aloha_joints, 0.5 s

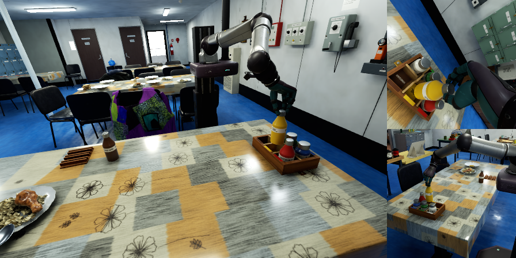R joints -31 76 -59 70 -78 -86 33, 651 132 979, 27 7 -96, -21 98 1, 21, tips 16 25 124, 24 61 125, 7 61 125, -10 43 56, -22 42 50. Torso joints 822. Base. Camera 1243 -358 1256, -88 16 -44, 21 98 -6
[-0.534, 1.335, -1.032, 1.223, -1.362, -1.501, 0.577, 0.22, 0.016, 0.025, 0.124, 0.024, 0.061, 0.125, 0.007, 0.061, 0.125, -0.010, 0.043, 0.056, -0.022, 0.042, 0.050, 0.822, 0.000, 0.000, 0.000]

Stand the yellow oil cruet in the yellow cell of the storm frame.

[-0.503, 1.438, -0.971, 1.179, -1.311, -1.435, 0.522, 0.07, 0.017, 0.052, 0.115, 0.021, 0.046, 0.119, 0.006, 0.048, 0.119, -0.010, 0.044, 0.055, -0.021, 0.042, 0.050, 0.822, 0.000, 0.000, 0.000]
